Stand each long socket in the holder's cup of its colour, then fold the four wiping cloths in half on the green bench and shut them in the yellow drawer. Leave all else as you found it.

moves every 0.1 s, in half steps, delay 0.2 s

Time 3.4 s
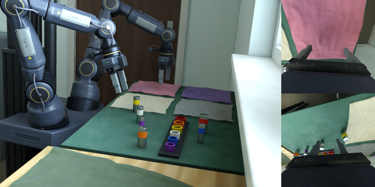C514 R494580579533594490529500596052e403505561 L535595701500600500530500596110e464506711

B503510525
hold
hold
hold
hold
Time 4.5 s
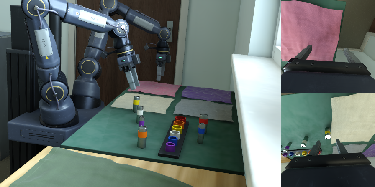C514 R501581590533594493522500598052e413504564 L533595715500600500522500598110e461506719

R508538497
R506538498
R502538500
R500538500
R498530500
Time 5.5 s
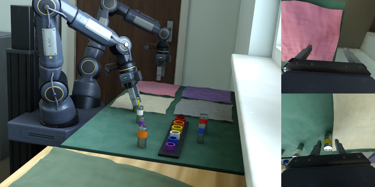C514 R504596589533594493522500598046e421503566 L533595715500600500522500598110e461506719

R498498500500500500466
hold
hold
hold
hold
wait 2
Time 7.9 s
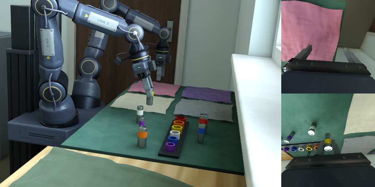C514 R518582565533594493523500597024e424504566 L533595714500600500522500598110e461506719

R540498431
R539498433
R540498431
R538498431
R535498435
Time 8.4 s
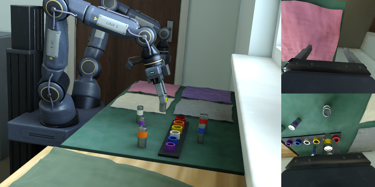C514 R529582547533594493523500597024e435505564 L533595714500600500522500598110e461506719

R533498440
R528502450
R523508462
R514516477
R505522490
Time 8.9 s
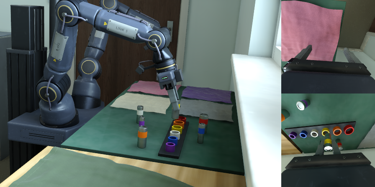C514 R538583532533594493523500597024e446509561 L533595714500600500522500598110e461506719

R498522498
R496516500
R498508502
hold
hold
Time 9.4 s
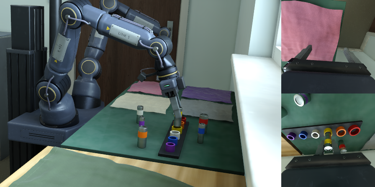C514 R538588531534594492523500597024e447510560 L533595714500600500522500598110e461506719

R498496500
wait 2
R498498500
R498500500
R498502500
R498504502
R498506502
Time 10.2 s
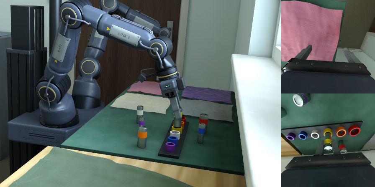C514 R539588531534594492523500597024e448511560 L533595714500600500522500598110e461506719

R498508500
R498508500
R498508500
R498508502
R498510500
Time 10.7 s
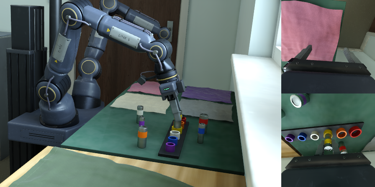C514 R539590531534594492523500597024e448511560 L533595714500600500522500598110e461506719

R500508500
R500508500
R498508502
R498506502
R498504500
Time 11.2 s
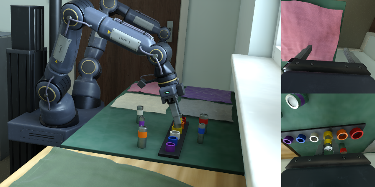C514 R539593531534594492523500597024e449511559 L533595714500600500522500598110e461506719

R498506500
R498498500
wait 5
R498498500500500500514
hold
hold
hold
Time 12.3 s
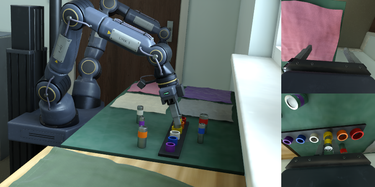C514 R539593531534594492523500597024e449511559 L533595714500600500522500598110e461506719

hold
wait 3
R498494502
R498486502
R500474500500498500500
R500466500
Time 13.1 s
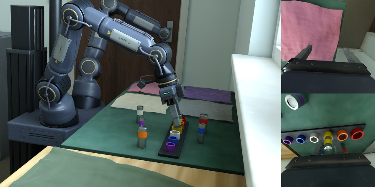C514 R538593531534594492523500597038e449511560 L533595714500600500522500598110e461506719

R496458504
R491452507
R481460515
R468474526
R453486536
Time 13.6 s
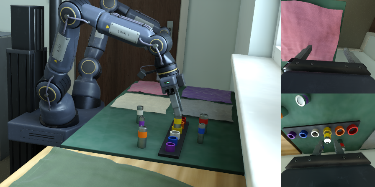C514 R538583532534594493522500598038e445509561 L533595714500600500522500598110e461506719

R447496542500500500503
R444500544
R442500546
R442500546
R444500546500500500503
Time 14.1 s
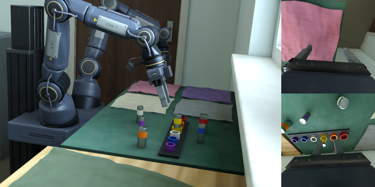C514 R525581542534594492522500598038e430505564 L533595714500600500522500598110e461506719

R444502544
R444504544
R453514534
R468528526
R481542515
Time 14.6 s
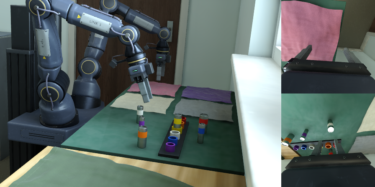C514 R511582554534594492522500598041e415504565 L533595714500600500522500598110e461506719

R492548505
R496546500
R498538500
R498526500
R498516500
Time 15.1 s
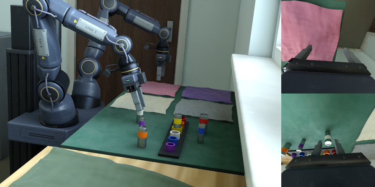C514 R508593556534594492522500598041e418504565 L533595714500600500522500598110e461506719

R498508500
hold
hold
hold
R500498500500500500469
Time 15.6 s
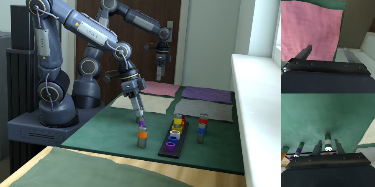C514 R507596556534594492522500598041e419504565 L533595714500600500522500598110e461506719

hold
hold
hold
hold
hold
hold
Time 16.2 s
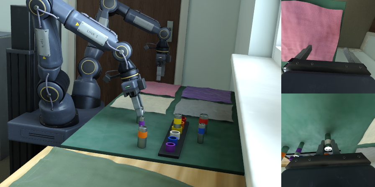C514 R508596556533594492522500598021e419504565 L533595714500600500522500598110e461506719

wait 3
R498492500
R498484500
R498472502
R498464502
R498454500
R500450494
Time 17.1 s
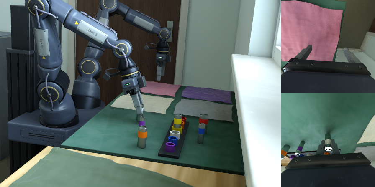C514 R508592556534594492522500598021e416504565 L533595714500600500522500598110e461506719

R508456481
R515466465
R522482448
R529492438
R531498432
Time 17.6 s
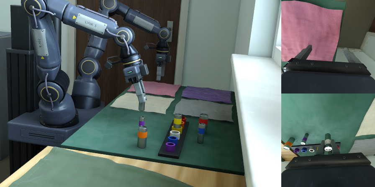C514 R510582551533594493522500598021e417504565 L533595714500600500522500598110e461506719

R531498432
R529498432
R531498432
R531498434
R533498438
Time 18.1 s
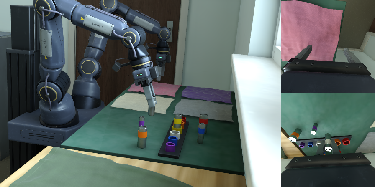C514 R519581534533594493522500598021e429505562 L533595714500600500522500598110e461506719

R542498449
R551500460
R552502476
R545506487
R529514494
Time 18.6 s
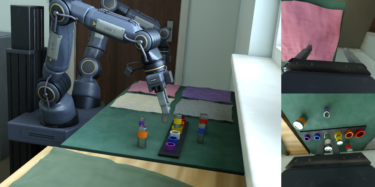C514 R530582520533594493522500598021e444510559 L533595714500600500522500598110e461506719

R512524497
R502522500
R498516500
R498508500
hold
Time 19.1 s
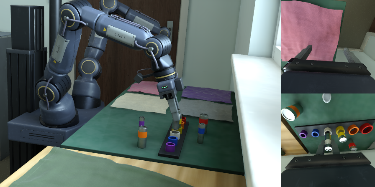C514 R536587518534594492522500598021e448512557 L533595714500600500522500598110e461506719

R498498502
hold
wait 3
R498500500
R498502500
R500504500
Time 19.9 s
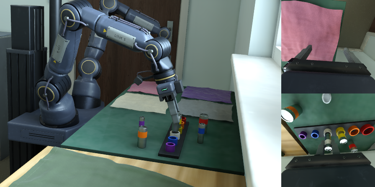C514 R536588518534594492522500598021e448512557 L533595714500600500522500598110e461506719

R500506502
R498508502
R498508500
R498508500
R498508500
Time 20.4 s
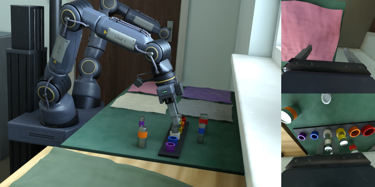C514 R536590518534594492522500598021e449512557 L533595714500600500522500598110e461506719

R498508500
R498508500
R498508500
R498506500
R498506502
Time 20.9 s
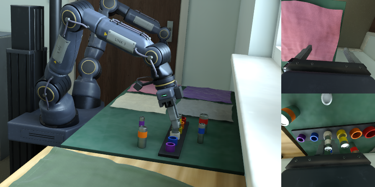C514 R536593518534594492522500598021e450513557 L533595714500600500522500598110e461506719

R498504502
R498502500
R498502500
hold
hold
R498498500
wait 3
R498498500500500500514
hold
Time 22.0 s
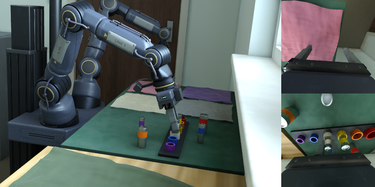C514 R536594518533594493522500598021e450513557 L533595714500600500522500598110e461506719

hold
hold
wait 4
R500492502
R500482502
R498466502
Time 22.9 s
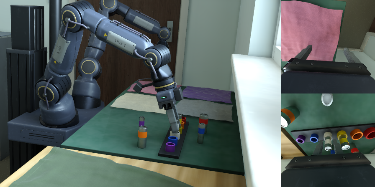C514 R536593518533594493522500598035e450513557 L533595714500600500522500598110e461506719

R500454500500502500500
R512448499
R526454500500500502503
R546474500
R564490499500500500504
